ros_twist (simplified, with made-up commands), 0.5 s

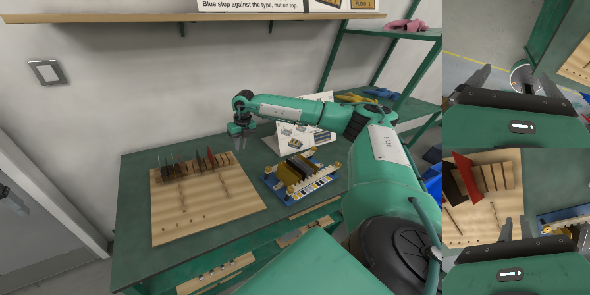R 585 -427 162, 0 -1 -100, -15 -99 1, 18. L 553 288 264, 0 0 -100, 0 -100 0, 110. Base. Head -32 38. Camera 128 -46 623, 67 -41 -62, -53 -85 0

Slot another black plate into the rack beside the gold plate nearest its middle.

right_twist: {linear: {x: 0.142, y: 0.183, z: 0.003}, angular: {x: 0.00, y: 0.01, z: -0.08}}
right_gripper: {position: 0.018}
left_twist: {linear: {x: 0.000, y: 0.001, z: 0.000}, angular: {x: 0.00, y: 0.00, z: 0.00}}
left_gripper: {position: 0.110}
cmd_vel: {linear: {x: 0.000, y: 0.000}, angular: {z: 0.000}}
head: {pan: 0.00, tilt: 0.00}
